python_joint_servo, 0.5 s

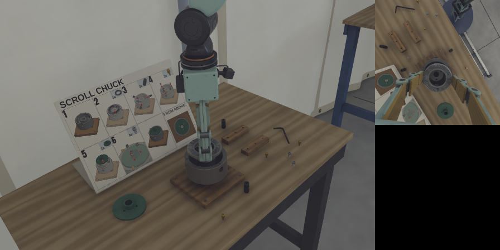R joints 58 37 114 1 29 -19, 405 -587 1014, 1 1 -100, 64 76 1, 98. Torso joints 223. Camera 922 -4 1597, -52 -65 -56, -75 66 -8
arm.servo_j([1.007, 0.649, 1.985, 0.026, 0.507, -0.330])
arm.gripper.move(0.098)
torso.move(0.223)

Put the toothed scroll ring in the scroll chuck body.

arm.servo_j([1.009, 0.655, 1.990, 0.000, 0.496, -0.310])
arm.gripper.move(0.090)
